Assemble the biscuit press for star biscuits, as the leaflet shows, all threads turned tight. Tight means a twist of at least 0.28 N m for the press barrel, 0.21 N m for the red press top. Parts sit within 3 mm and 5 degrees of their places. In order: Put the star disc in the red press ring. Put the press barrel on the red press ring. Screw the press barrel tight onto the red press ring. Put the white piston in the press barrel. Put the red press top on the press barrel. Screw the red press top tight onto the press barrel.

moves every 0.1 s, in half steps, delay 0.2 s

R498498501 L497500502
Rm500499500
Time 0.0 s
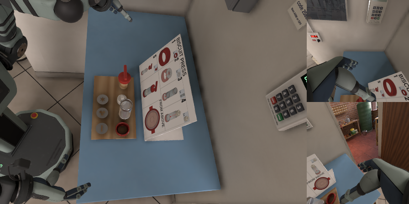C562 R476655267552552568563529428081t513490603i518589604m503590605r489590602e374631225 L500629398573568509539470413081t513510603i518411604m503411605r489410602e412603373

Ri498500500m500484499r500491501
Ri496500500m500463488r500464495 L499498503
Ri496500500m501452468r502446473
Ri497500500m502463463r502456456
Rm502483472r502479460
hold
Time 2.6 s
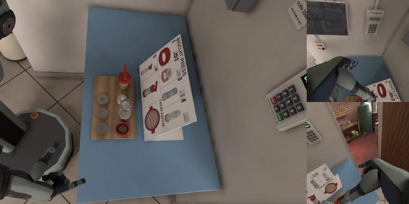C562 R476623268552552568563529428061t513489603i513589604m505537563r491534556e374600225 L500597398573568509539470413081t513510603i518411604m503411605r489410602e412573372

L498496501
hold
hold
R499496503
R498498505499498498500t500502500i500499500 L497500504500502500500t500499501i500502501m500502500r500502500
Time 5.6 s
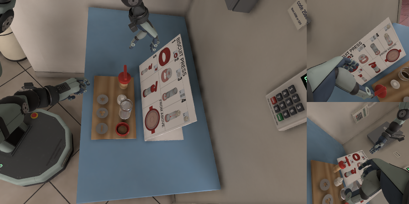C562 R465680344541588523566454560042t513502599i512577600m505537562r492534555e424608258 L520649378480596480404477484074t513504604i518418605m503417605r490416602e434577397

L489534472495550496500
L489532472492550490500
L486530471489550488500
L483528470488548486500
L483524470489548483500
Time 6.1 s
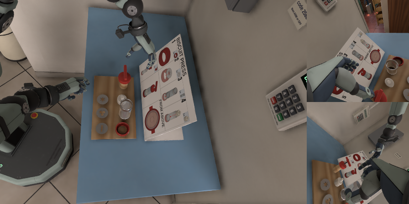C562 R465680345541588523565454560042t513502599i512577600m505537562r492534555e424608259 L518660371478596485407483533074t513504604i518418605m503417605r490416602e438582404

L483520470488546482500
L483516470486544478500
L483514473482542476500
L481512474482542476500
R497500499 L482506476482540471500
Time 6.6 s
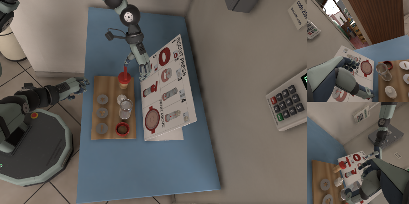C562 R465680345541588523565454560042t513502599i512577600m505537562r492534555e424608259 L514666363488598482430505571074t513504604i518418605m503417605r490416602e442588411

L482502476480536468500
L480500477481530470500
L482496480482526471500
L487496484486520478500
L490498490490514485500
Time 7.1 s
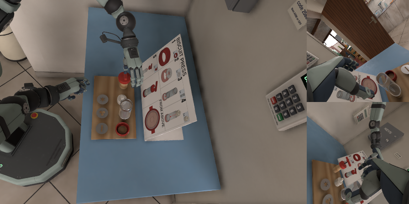C562 R465680345541588523565454560042t513502599i512577600m505537562r492534555e424608259 L511668356506594466463534586074t513504604i518418605m503417605r490416602e444595419

L494498494495508491500
hold
L496498497
hold
hold
R497498499
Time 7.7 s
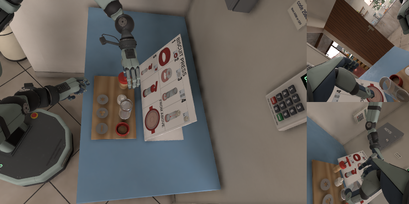C562 R465680344541588523565454560042t513502599i512577600m505537562r492534555e424608259 L510668354512591459475542587074t513504604i518418605m503417605r490416602e445599421

hold
hold
R496498497 L495496498
R495496498
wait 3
B500501499
L496498497 B499508495
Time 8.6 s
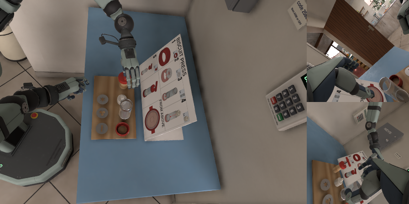C562 R465680344541588523565454560042t513502599i512577600m505537562r492534555e424608259 L509667354512591459474542587074t513504604i518418605m503417605r490416602e445599421

B499521488
R497500504 B499532482
B498535480
B498529483
B499516491
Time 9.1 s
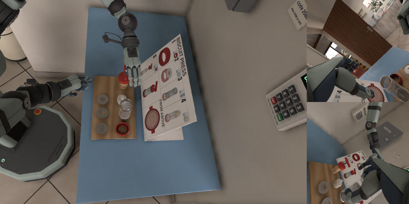C562 R467680349542588522568454557042t513502599i512577600m505537562r492534555e423608264 L512667357510591459478542588074t513504604i518418605m503417605r490416602e450599426

hold
hold
hold
hold
hold
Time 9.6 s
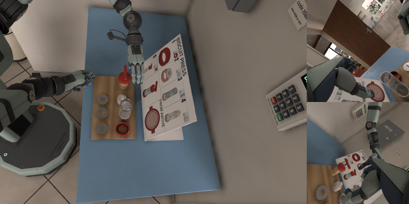C562 R469680352542588521569454556042t513502599i512577600m505537562r492534555e422608269 L514667359509591459480542589074t513504604i518418605m503417605r490416602e454598431

hold
hold
hold
R503518498497500506500 L494498494
R515540506493500513500 L497498499
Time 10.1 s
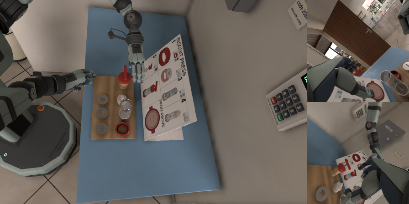C562 R469680354542588520569454556042t513503599i512577600m505537562r492534555e423608270 L514667361509591458480543588074t513504604i518418605m503417605r490416602e454599431

R526564513489500522500
R532582517486500528500
R536594515484500534500
R537596514484500534500e534558557
R535590513484500534500e530560561
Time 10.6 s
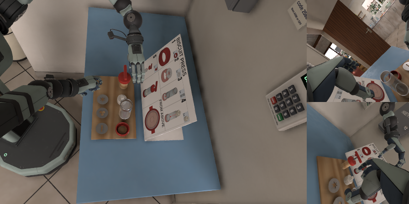C562 R475697356525596512576473559042t513502599i512577600m505537562r492534555e428613278 L514668361509591459480542588074t513504604i518418605m503417605r490416602e454599431

R528578510484500529500e521554559
R517556506491502517500
R506538503
R502522499500500500500
hold
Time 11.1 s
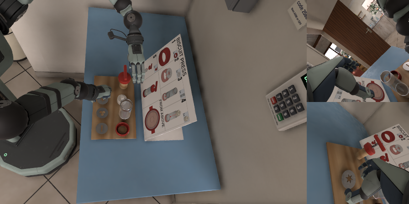C562 R483718358500600500580500560042t513503599i512577600m505537562r492534555e435627293 L514667360509591459480542588074t513504604i518418605m503417605r490416602e454599431

hold
hold
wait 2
Lt500501500i501498500m500499500r500507500
Lt500504499i501495499m501497500r500529494
Lt500506499i502494499m502494500r501546475
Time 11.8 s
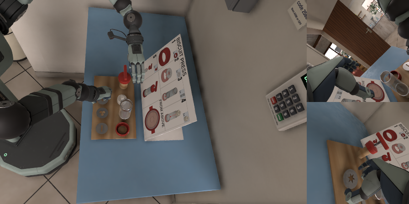C562 R483720358500600500580500560042t513503599i512577600m505537562r492534555e435629293 L514667360509591459480542588074t513504604i518417605m503417605r490417602e454599431

Lm502494500r502541461
Lr502522461
hold
hold
Lr500500496
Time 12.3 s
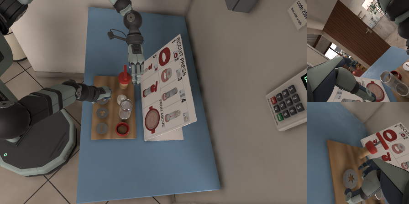C562 R483720358500600500580500560042t513503599i512577600m505537562r492534555e435629293 L514667360509591459480542588081t513510603i520411604m505411605r491467562e454599431

R497506499
R496516500
R497522502
R497522499
R497516499
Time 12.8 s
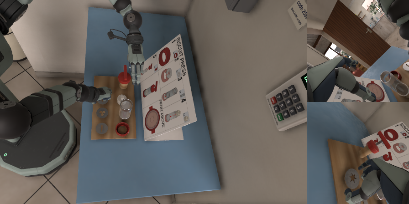C562 R483723358500600500580500560042t513503599i512577600m505537562r492534555e435630294 L514667360509591459480542588081t513510603i520411604m505410605r492467555e454599431

R497508499
hold
hold
R499500498t500501498i500498498 Lt500499500i500504501m500502500
R500502500t500505494i500495494 Lt500496501i500506501m500505500
Rt500508492i500492492
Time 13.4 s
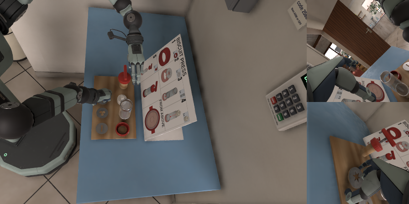C562 R483726359500600500580500560042t513503599i512577600m505537562r492534555e436633295 L514667360509591459480542588081t513510603i520411604m505410605r492467555e454599431

Rt500509495i500495496 Lt500495501m500505500
Rt500502500i501498500m500500499 Lt500493501i500501500m500501500
Rt500503503i501496502m500500497r500500498 Lt500498500m500501500
Rt500504502i501492500 Lm500501500
Rt500505501m500500497r500500497
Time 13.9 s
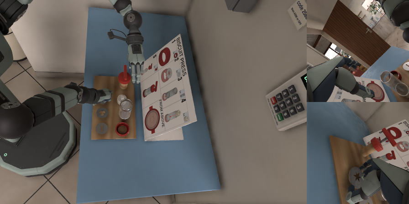C562 R483726359500600500580500560032t513509592i512571594m505537562r492534555e436633295 L514667360509591459480542588075t513504605i520417605m505416605r492467555e454599431

R497496499t500506499m500500497
R496488497r500500498 L496500497500498500500
R495474496m500500497r500500498 L494504494504492503500
R495462487r500500498 L492510486507482505500
R487470457500506500500m500500498r500500498 L492520477512472509500
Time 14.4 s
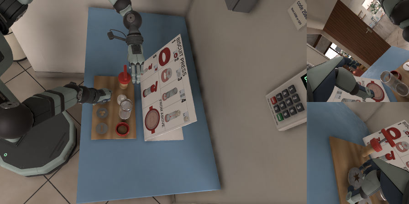C562 R483725359500600500580500560032t513509594i513569594m505537558r492534552e436633295 L514668360509591459480542588074t513504604i520418605m505417605r492467555e454599431

R481484424500512500500m500500498r500500498 L491526471516464512500
R478494402500516500500e483484425 L490530466518460513500
R483498395500518500500e480490422 L492532465518456513500
R508498399500518500500t501506500m500501498r500501498e481498437 L493534467518456513500
R538498412500520500500 L492536470519456514500
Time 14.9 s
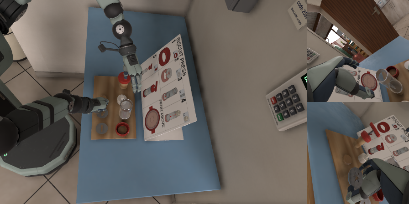C562 R479719341500600500585500552032t513509594i513569594m505537554r492534549e433625282 L513675354510596475449527582074t513504604i520418605m505417605r492467555e453591422

R570498441498520501500 L494534473519456514500
R592500467498520501500 L495528475518456513500
R595498486500516500500r500501500 L496526480517460511500
R586498494500514500500 L495524482515468510500
R563496495499510498500 L495528487508482507500
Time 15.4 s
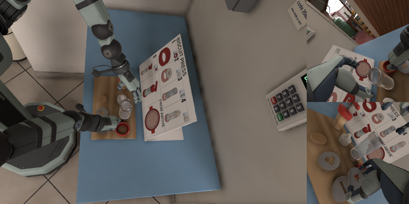C562 R496720324500600500593500536032t513509594i513569594m505538553r492535547e431627275 L512684346504600495417506556074t513504604i520418605m505417605r492467555e453586399

R539498496499506498500 L494530490
R518498499 L497520495
R505498502
hold
L495498498
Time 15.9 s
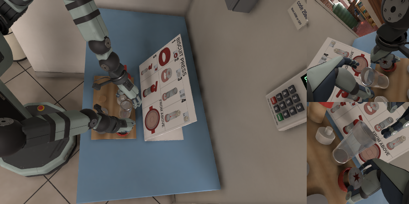C562 R509719323500600500595500530032t513509594i513569594m505538553r492536547e434632284 L511691344500600500411500547074t513504604i520418605m505417605r492467555e454588388

hold
hold
R496504500 L494518494t500497500i500501500m500502500
R494508501 L492536490t500495500i500505500m500505500
R494510501 L493540492t500497500i500503500m500501500
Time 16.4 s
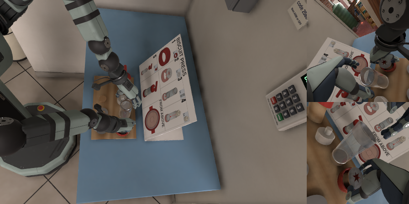C562 R509719323500600500595500530032t513509594i513569594m505538553r492536547e434633285 L511691343500600500412500547074t513504604i520418605m505417605r492467555e454588388

R496510500 L496536497t500494501i500502500m500503500
R496506500 L497522499t500499500
R496502500 Lt500496500i500501500
Lt500493500i500503500m500503500r500499499
Lt500501500i500501500m500501500r500499500
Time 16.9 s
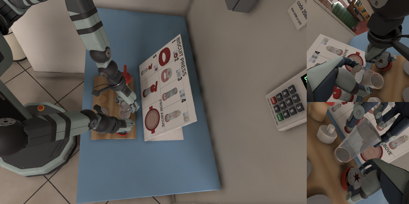C562 R509722323500600500595500530032t513509594i513569594m505538553r492536547e434634285 L510700342500600501412500547064t513498605i520421605m505421605r492467555e458594385

hold
Lr500500501
hold
hold
hold
L498498501
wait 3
Rt501503500i500497500 Lt500497500i500503500m500504500
R497498499t500499500i500499500 L500496500t500494500i500506500m500507500
Rt500499501i500500501 L500498500t500491500i500509500m500510500
Rt500499502i500501502 Lt500489500i500511500m500510500
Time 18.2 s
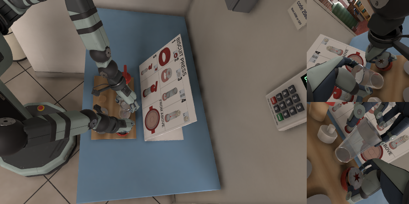C562 R509722323500600499595500530032t513509594i513569595m505538553r492536547e435634285 L510700342500600500412500547061t513498605i520424605m505424605r492466556e458594385

R497496499 Li500504500m500505500
R496492497502502499500 Lt500496500m500502500
R496486497505506497500t499499502i500500501 Lt501481498i499507499m500508498r500500498
R498482497510512497500t500500501 Lt502469493i499515498m500515496
R497486495518524495500 Lt503465491i499517497m500518495r500500497
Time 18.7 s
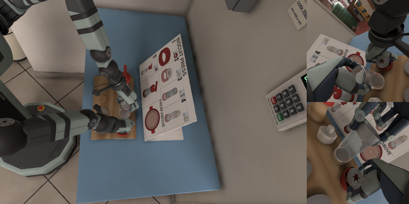C562 R509721323500600500596500529035t513507596i513571597m505538553r492536547e434634284 L510700342500600500412500547049t513492605i520431606m505430606r492466556e458594385

R495492496527534492500t500499499i500502500m500499504r500499503e491522459 Lt503464489i499519496m499520494
R494496494534540490500t500498499m500500505r500498505 Li498520496r500500498
R493496492536544491500i500503500m500500505r500498506 Lr500500498
R494496494536544491500t500498500m500500505r500499505 L497496499t502465490r500500498
R495498496535542490500m500500504 L497490499t502466491i498518497m501519495r500500498
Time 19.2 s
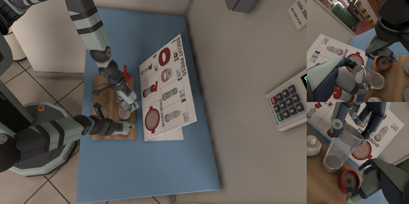C562 R508719323508598519600491504036t513506596i512572597m505537556r492535550e432636276 L510700343500600500412500547046t513490605i520432605m504431605r492466552e458594385

R494500497535542490500m500499504r500500502 L498478501t502468492i499517497m501518495r500500498
R493498495536544491500 L497468502t501471493i499516498m501516496r500500498
R493498495535544492500 L496462500t501473494i499514498m500515496r500499498
R492500498534542490500 L497458499t501474495i498513498m500514497
R494500497531540490500 L498466501t501475495r500499499
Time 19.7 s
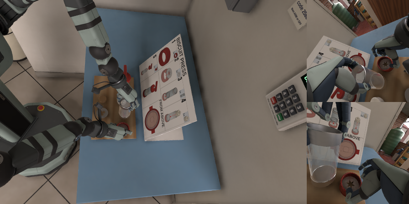C562 R508718322532584544589489455038t513504596i512574597m505536562r492534555e429644267 L510695342500600500412500547046t513490605i520432605m505432605r492466549e457591386

R495498498529536491500 L497476502r500499499
R496498500522528495500 Lt501473494
R496500500514518497500 Lt501470493i499515498m500516496
R497500499508510498500 Lt502468492i499516497m500517495
Lt502467491i499517497
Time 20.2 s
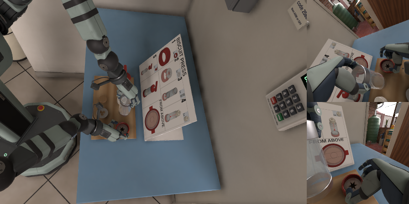C562 R508717322553568550569499428038t513504596i512574597m505536562r492534555e426653266 L510689342500600500412500547046t513491604i520432605m505432605r492464547e453587388

hold
L497496499t502468492
Li498516497
hold
Lt502470493i497515498m499516496
Lt502471493i498514498
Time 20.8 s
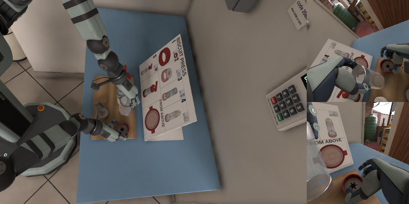C562 R508718322555567550567500426038t513504596i512574597m505536562r492534555e426655266 L510689342500600500412500547046t513491605i521433605m506432605r492464547e453587388

R498498501 Lt502471494i498514498m499515496
hold
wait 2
Rt500499502i501503503m500500504
Rt500494506i503507506m499504519
Rt503489507i504509507m499523537
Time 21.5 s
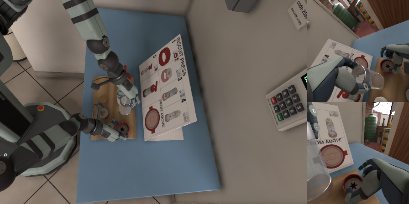C562 R508717322555567550567500426038t513504596i512574597m505536562r492534555e426655266 L510689342500600500412500547046t513491605i520432605m505432605r492464547e453587388

Rt501489505i505509505m500544538
R498498501t501491502i505505502m501548524
Rt498496500i503503500m501531507
Rt499498500i502502500m501516500
hold
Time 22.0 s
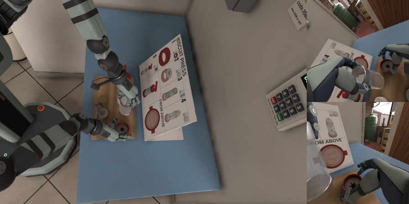C562 R508717322555567550567500426076t514492604i518587605m505573606r492534555e426655266 L510689342500600500412500547046t513491605i520432605m505432605r492464547e453587388

R497500502t500501501i501496501m500498500 L497498499499498498500t503470493i498515498m500516496
R497512504t500505501i500492501m500492500 L497498495499488498500
R497522506t500509501i500491500m500489500 L498498488500478500500t503469493
R497526504t500511501i500493499m500489500e501516511 L497498479500466500500t502468492i499516497m500516496
R498524501t500510500m500489499e499516507 L496496472500454500500
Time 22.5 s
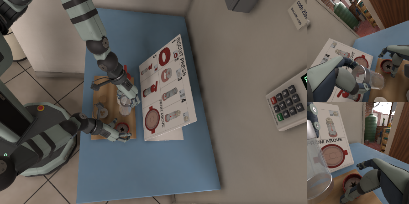C562 R508719323555567550567500426080t513491604i520582606m505585606r492534555e426655267 L510689342500600500410501543046t514491605i520432605m505432605r492464547e453587386

R497512499i500496499m500490500e500508504 L494496469502446499500
Rt499500499m500501500e499504503 L495496466502444499500
R497500499t499493500i500496500m500501500 L495496466500444500500
Ri500496500 L496498468499442498500
Ri500495500 L497498470499444498500t501469493
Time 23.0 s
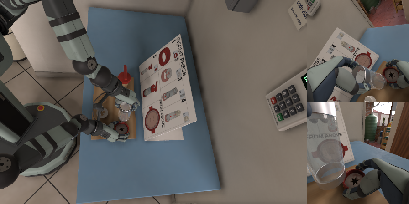C562 R508723323555567550567500426060t513501604i520573605m506573606r492534555e426658268 L510688334500600500400500501046t514491605i520433605m505432605r492464547e449590370

Rt500506501i500498500m500497500 L497498470500446500500e502552446
Rt501522502i499493500m500490499r500500498 L496498477502456499500e510554460
Rt502535499i499486498m499484497 L496504484500466500500e510550469
Rt502536497i499482497m499484496r500500497 L497516490499482498500t501470493i498514498m500515496e514542481
Rt502534496i499480497m499483496 L497524495
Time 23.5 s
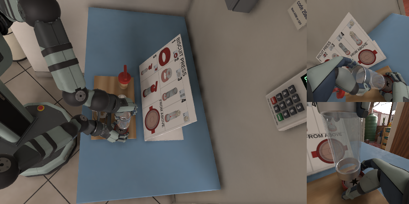C562 R508724323555567550567500426062t512497605i520570605m506573605r492534555e426658268 L509688326500600500410500456046t513491605i520433605m505432605r492464547e447601355

Rt501533496m500483496r500500498 L499516498500500500500
R497502502r500500498 L498504501
Rr500500498
hold
Rt502534496r500500498
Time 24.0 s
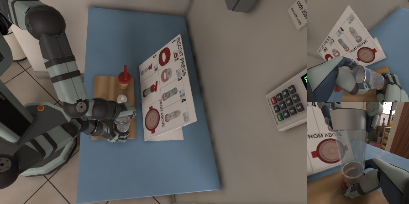C562 R508724323555567550567500426056t512501606i520569605m505571605r492534552e426658268 L509692324500600500416500445046t513491605i520432605m505432605r492464547e449607352

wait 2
Rr500501499
hold
L497498504
hold
Rr500501499 L499498503
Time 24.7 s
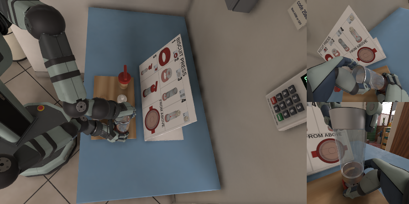C562 R508724323555567550567500426056t513501605i521569605m506571605r492535548e426658268 L509692324500600500416500445046t513491605i520432605m505432605r492464547e449607353

hold
hold
L495504498500502500500
L491508496500504500500
L492508498500506500500
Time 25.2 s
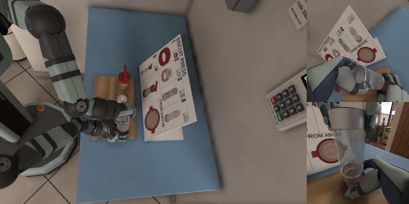C562 R508724323555567550567500426056t513501605i521569605m506571605r492536547e426658268 L509693324500600500416500445046t513491605i520432605m505432605r492464547e450606353

L496506500500510500500t501469492i499516497
L497504502500516500500
L498504501500520500500
L498504501500520500500
L497502502500518500500
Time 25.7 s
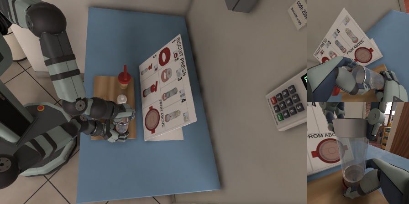C562 R508724323555567550567500426056t513501605i521569605m506571605r492536547e426658268 L508695324500600500411500454046t512491604i520433605m505432605r492464547e450606354

L497500502500514500500
L498500501500510500500
Lt502470493i498514497m501515496
hold
hold
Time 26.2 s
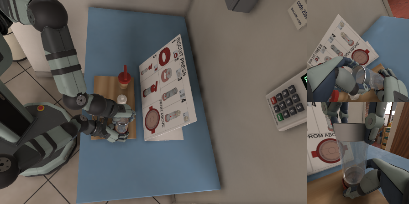C562 R508724323555567550567500426056t513501605i521569605m506571605r492536547e426658268 L508696324500600500406500466046t512491604i520433605m505432605r492464547e451603356

L498502501500504500500
L498506501500510500500
L499508503500518500500
L499508503500528500500
L497506502500554500500t503469493i498515498
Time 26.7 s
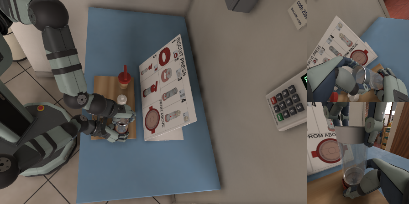C562 R508724323555567550567500426056t513501605i521569605m506571605r492536547e426658268 L508697323500600500405500470046t512491604i520433605m506432605r492464547e451603357

L497504502498582501500
L494504501499594503500
L494504501500594500500
L495504498500596500500
L494504497498598501500
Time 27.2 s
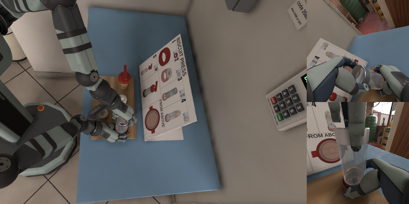C562 R508724323555567550567500426056t513501605i521569605m506571605r492536547e426658269 L508697324500600500406500535046t513491604i519432605m506432605r492464547e455597370

L493504499498596501500t502468492m499516496
L493502499498596501500
L495502498498596501500
L495502498500596500500
L495502498500596500500
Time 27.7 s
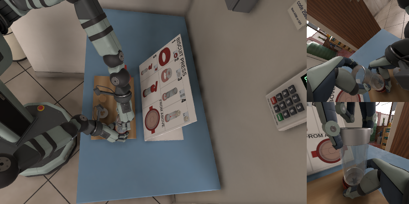C562 R508724323555567550567500426056t513501605i521569605m506571605r492536547e426658268 L508697324500600500469500595046t513491604i519432605m505432605r492464547e463600384

L495502498498598501500
L495502498498596501500
L495502498500588500500
L495502498500556500500
Rt503533496i497481496m500484497r500501500 L495502498500522500500
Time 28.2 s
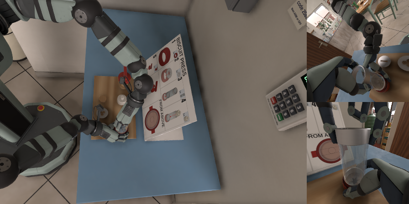C562 R508724323555567550567500426056t513501605i521569605m506571605r492536547e426658268 L508698324500600500547500588046t513492604i519433605m505433605r492464547e470618382

R499500503
hold
Lt500474495i499512498m500512497
L493500499t500490499i500505499m500505499
L493498499499496503500t500501500i500499500m500499500
L496498500499492503500
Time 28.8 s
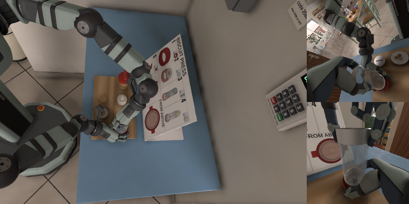C562 R508724323555567550567500426056t513501605i519569605m506570605r492536547e426658268 L508698324501600500567499574046t514492604i519433605m505433605r492464547e472627379

L496498500500484500500i500498500
L496498500500452500500t500499500m500499500
Rt501534496i499482497m499486497 L496498500500416500500t501501500i500497500m500497500
L497498502500398500500t501504500i500494500m500494500r500501502e473412526
L498498501500394500500t500506500i500492500m500492500r500501504
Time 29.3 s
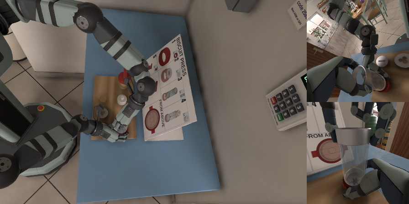C562 R508724323555567550567500426056t513501605i519568605m506570605r492536547e426658268 L508698323500600500559500581051t513495604i519431605m505432605r492464547e471620381

L498500501500394500500t499504500i500495500r500501504
L500500500501394497500t499500500r500501505
L500500500501396497500r500501504
L500500500501396497500i501500500r500501504
L500500500502394499500r500500502
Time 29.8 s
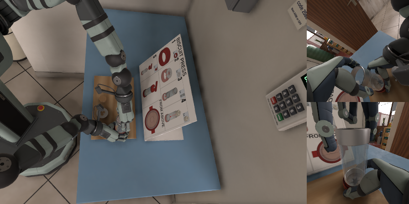C562 R508724323555567550567500426055t512502605i520568605m506570605r492536547e426658268 L508698324499600500457499590064t513500604i519424605m505423605r492466552e462600384

L502500499500396500500
L502500499499396498500
L500500500501398497500
L497498499502432499500e491534448
Lt500499500
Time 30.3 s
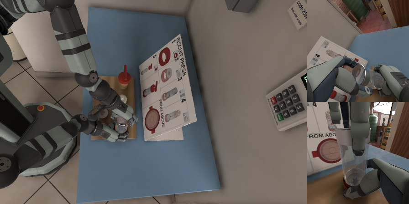C562 R508724323555567550567500426055t512502605i520568605m506570605r492536547e426658269 L508698324500600500401500514063t513499604i520424605m505423605r492466555e453598366

L498500501500496500500
hold
Lt500497500i500502500m500501500
Rt503533497m500485498 L499498498t499494500i500505500m500505500
L498498497t499494500i500505500m500508500
